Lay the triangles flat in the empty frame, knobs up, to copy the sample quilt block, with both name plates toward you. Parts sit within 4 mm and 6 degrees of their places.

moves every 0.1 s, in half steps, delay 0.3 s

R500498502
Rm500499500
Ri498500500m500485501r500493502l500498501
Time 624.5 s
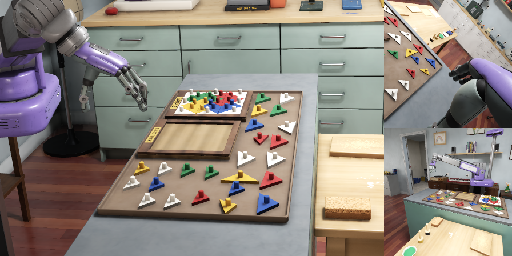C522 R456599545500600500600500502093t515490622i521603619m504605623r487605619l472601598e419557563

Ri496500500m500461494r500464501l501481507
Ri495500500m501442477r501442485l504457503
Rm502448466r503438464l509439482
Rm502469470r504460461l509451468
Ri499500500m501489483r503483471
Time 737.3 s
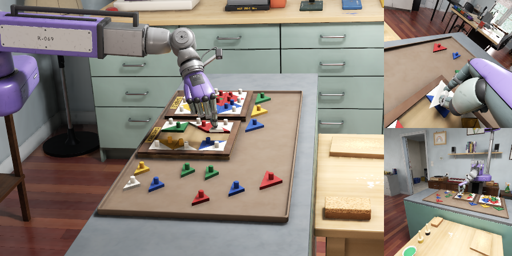C522 R508649645520598496501495400000t515541623i516563622m507534574r492529566l483531559e471600679

R503530506502508500500
R500518502
R498504500
hold
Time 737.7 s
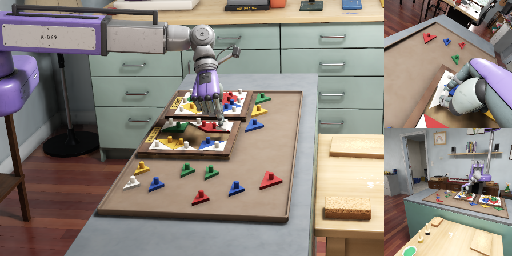C522 R511653651521598496480500402000t515541623i516563622m507534574r492529566l483531559e478603683

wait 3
R498498498
hold
R498498498
hold
hold
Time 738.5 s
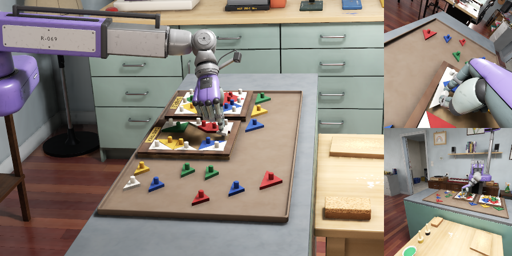C522 R511655651521598495480500402000t515541623i516563622m507534574r492529566l483531559e478604683

R498500500502506500500
R500500500502510500500
R500504500
R500508500
R498508498
R498506498
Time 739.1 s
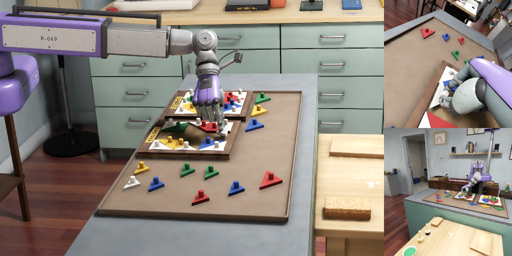C522 R511655651520598495476500403000t515541623i516563622m507534574r492529566l483531559e479604682

R496502500
R496500500502500502500
R500500500505500513500
R506502499506500523500
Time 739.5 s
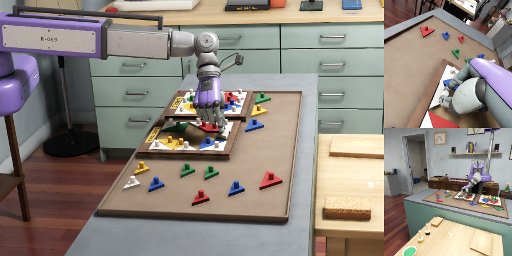C522 R511657651520598495475500403000t515541623i516563622m507534574r492529566l483531559e479605682

R510504497505500527500
R508504497506500525500
R504504496505500515500
R502502498
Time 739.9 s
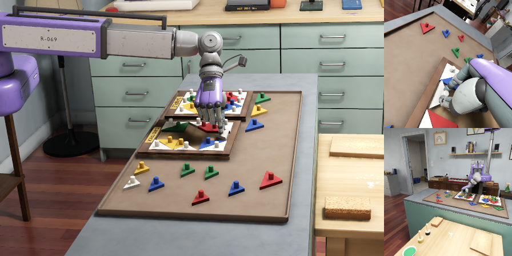C522 R511657651509600498475500403000t515541623i516563622m507534574r492529566l483531559e486605681

R500500500
R500500500
hold
hold
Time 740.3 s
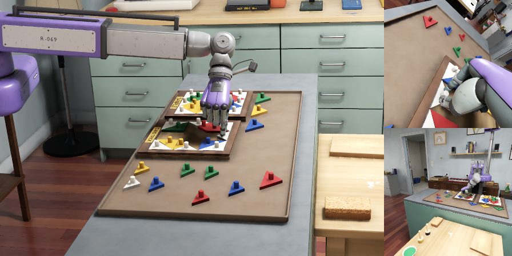C522 R512658651500600500475500403000t515541623i516563622m507534574r492529566l483531559e490605680

R498498498t501507497i500496499m500499499r500500498
R498496498t500502499i500499500r500500499l500500501
Rt500499500i500501500m500501500r499500500l499500500
R498498500m500501500r499500500l501500500
Rt500499500i500501500r500500499l501500500
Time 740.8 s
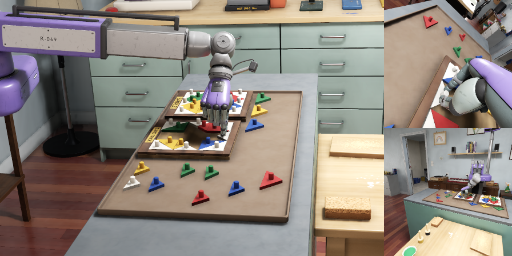C522 R512658651500600500475500403000t515541623i516564622m507533574r492529566l483531559e490605680

Rt500499500i500501500r501500500l501500500
R498496498t500497500i500503500
R498490496t500492499i500506500m500500504r500500503l500500503
R498476496t500490499i499504500m500501507r499502505l500499505
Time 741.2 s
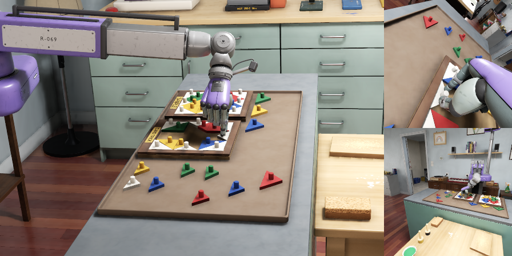C522 R512658651500600500475500403000t515539623i516565623m507534574r492529567l483531558e490605680

R498464500498498500500r499501506l500501508
R504464518498486500500t500496500i500499500r499502505
R514476540500470500500i500498500m499501506r500501503l500501504
R526488561500448500500i500497500m499501506r500501503
